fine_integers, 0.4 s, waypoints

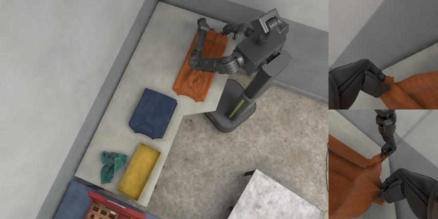R 391 -119 906, 12 2 -99, 97 20 13, 1, tips 11 32 105, 18 45 106, 2 46 106, -11 40 103, -23 40 92. L 560 -29 907, 15 -12 -98, -77 60 -19, 1, tips 12 -26 104, 18 -40 105, 4 -39 106, -11 -38 102, -24 -40 92. Base. Camera -285 960 2825, 24 -15 -96, -61 -79 -3
39070,-11942,90622,19257,23722,1448,129,1103,3164,10500,1824,4520,10639,230,4585,10557,-1061,3998,10298,-2327,4006,9197,56000,-2900,90650,-13359,27340,-2621,54,1243,-2633,10437,1819,-3962,10469,351,-3933,10577,-1068,-3819,10201,-2357,-3979,9167,0,0,0

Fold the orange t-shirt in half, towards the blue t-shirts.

37224,-7722,93712,19393,22953,2237,0,1868,7394,7743,1494,1888,9191,430,3260,9843,-1022,3865,10225,-2319,4002,9196,54525,322,93719,-12324,27314,-3969,0,1811,-6751,8105,1372,-1730,9082,474,-2612,9758,-1044,-3852,10253,-2342,-4062,9163,-4,-3,-1
